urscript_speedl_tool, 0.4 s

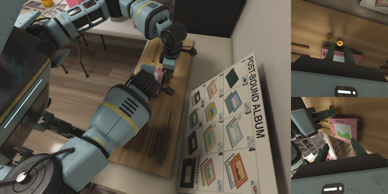R -9 489 438, 3 68 74, -15 73 -67, 70. L 86 553 515, -1 100 1, -26 1 -97, 28. Camera 1436, -3 81 58, 100 4 0

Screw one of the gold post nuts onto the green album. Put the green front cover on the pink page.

speedl(in_tool([-0.037, 0.044, -0.220, 0.10, 0.21, -0.52]), a=5) # right
rq_move(135) # right
speedl(in_tool([0.001, 0.002, 0.011, 0.00, 0.00, 0.00]), a=5) # left
rq_move(191) # left
